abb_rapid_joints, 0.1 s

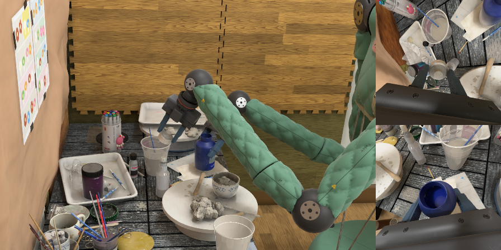R joints -5 -5 8 124 20 -83 146, 636 -213 540, 59 31 -74, 47 -88 0, 72. L joints 36 8 -43 103 22 -97 110, 776 -93 660, 41 -20 -89, -77 45 -45, 46. Torso joints 485. Camera 899 1420 1365, -11 -91 -41, -99 10 4
T_ROB_R: MoveAbsJ [-5.2,-5.3,7.6,124.3,19.6,-83.3,146.3], vmax, fine, tool0;
T_ROB_R: g_MoveTo 72.4;
T_ROB_L: MoveAbsJ [36.3,8.3,-43.4,103.0,22.1,-96.9,110.1], vmax, fine, tool0;
T_ROB_L: g_MoveTo 46.4;
Set_torso [484.8];

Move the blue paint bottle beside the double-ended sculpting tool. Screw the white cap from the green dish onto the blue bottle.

T_ROB_R: MoveAbsJ [-5.4,-5.4,7.7,124.0,19.6,-82.9,146.1], vmax, fine, tool0;
T_ROB_R: g_MoveTo 62.2;
T_ROB_L: MoveAbsJ [36.2,8.2,-43.5,103.4,21.9,-97.2,110.3], vmax, fine, tool0;
T_ROB_L: g_MoveTo 36.6;
